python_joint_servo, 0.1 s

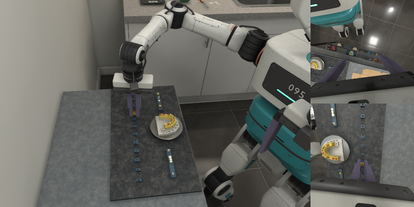R joints 106 59 -104 95 -82 89 -22, 478 -342 925, 0 0 -100, 84 -54 0, 13. L joints 121 39 -82 115 124 -103 82, 322 136 1094, 0 0 -100, 0 100 0, 128. Torso joints 316. Camera 746 226 1584, -38 -61 -70, -86 51 3
right.servo_j([1.857, 1.030, -1.821, 1.660, -1.428, 1.555, -0.391])
right.gripper.move(0.013)
left.servo_j([2.115, 0.682, -1.436, 2.013, 2.171, -1.797, 1.431])
left.gripper.move(0.128)
torso.move(0.316)

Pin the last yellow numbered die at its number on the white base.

right.servo_j([1.908, 1.016, -1.818, 1.698, -1.394, 1.590, -0.060])
right.gripper.move(0.007)
left.servo_j([2.113, 0.683, -1.437, 2.016, 2.169, -1.795, 1.431])
torso.move(0.317)
